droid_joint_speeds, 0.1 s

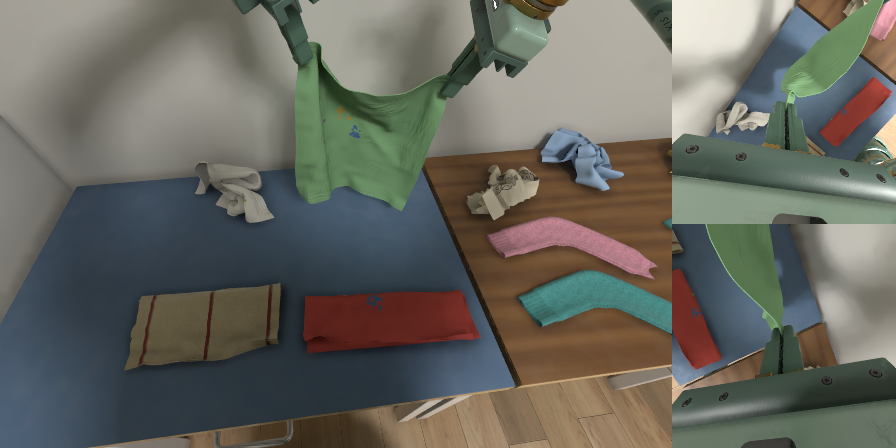R joints 93 35 -56 91 122 -118 2, 591 -160 1073, 27 31 -91, 96 -6 26, 2. L joints 113 21 -75 84 125 -110 40, 576 45 1126, 30 -23 -93, -84 -52 -14, 2. Torso joints 264. Base. Head 0 52. Camera 172 0 1292, 62 0 -79, 0 -100 0

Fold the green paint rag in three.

[0.18, -0.07, -0.10, -0.11, 0.07, -0.20, -0.05, 0.96, -0.05, -0.04, 0.02, -0.02, -0.01, -0.17, -0.47, 0.96, 0.000, 0.000, 0.000, 0.00, 0.00, 0.00]
